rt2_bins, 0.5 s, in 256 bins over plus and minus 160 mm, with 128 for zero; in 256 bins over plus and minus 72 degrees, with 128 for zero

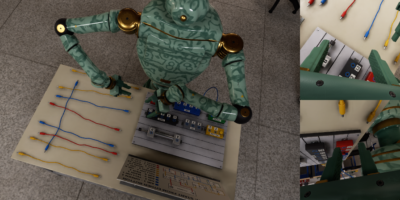R 226 -192 915, -23 69 -68, -95 -31 1, 29. L 354 -50 1032, 20 -54 -81, -94 -35 0, 71. Base. Camera 802 -28 2083, -43 -2 -90, -24 97 9

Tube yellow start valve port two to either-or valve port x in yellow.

0 127 124 102 140 132 102 187 128 128 128 128 128 128 90 128 128 128
